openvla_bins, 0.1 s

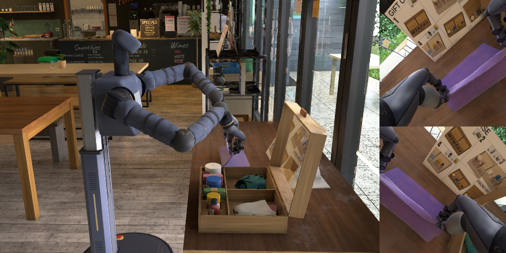R 208 117 1788, -16 95 28, 98 12 14, 0, tips 15 36 126, 23 51 126, 5 51 125, -10 43 56, -22 42 51. L 204 55 1986, -16 94 30, -98 -18 3, 0, tips 14 -35 126, 23 -49 125, 7 -51 126, -10 -43 56, -22 -42 51. Base. Camera 743, -2 -95 -30

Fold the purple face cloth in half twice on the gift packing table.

134 133 129 127 127 132 0 128 128 128 128 128 128 128 128 128 128 128 128 128 128 128 134 133 129 129 127 132 0 128 128 128 128 128 128 128 128 128 128 128 128 128 128 128 128 128 128
